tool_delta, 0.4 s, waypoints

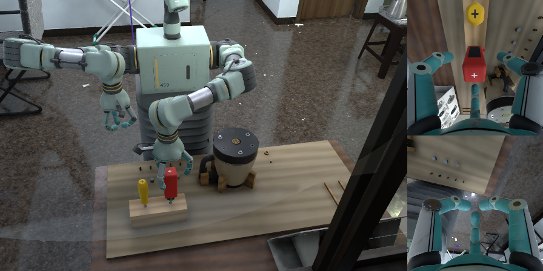R -267 769 939, 0 100 0, -100 0 8, 17, tips 0 -17 132, 14 8 132, -14 8 132. L -86 819 773, 0 100 0, -67 0 74, 90, tips 0 53 147, 45 -26 146, -46 -27 147. Base. Camera 1046, 2 65 76, 100 -3 0

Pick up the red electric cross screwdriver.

R500500500i500500500m500500500 L500499572500500500471t500490500i484510500m516509500 B500500500
